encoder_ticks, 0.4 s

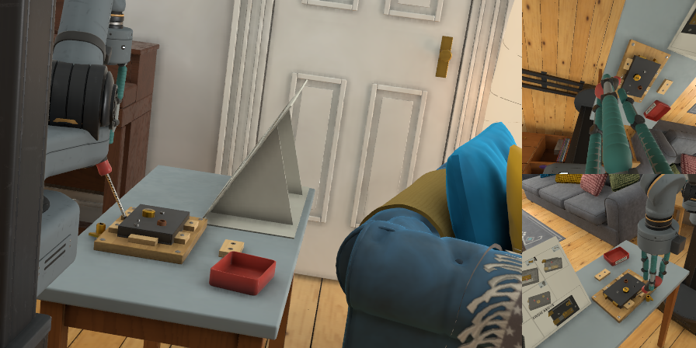R joints 18 -30 37 73 -23 83 -72, 630 44 181, 0 1 -100, 87 -50 -1, 37. Torso joints 677. Camera -883 -416 529, 97 9 -24, 13 -98 12
2254,1706,2465,2884,1785,2990,1225,37,677

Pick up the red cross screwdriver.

2283,1736,2443,2874,1762,3036,1154,0,677
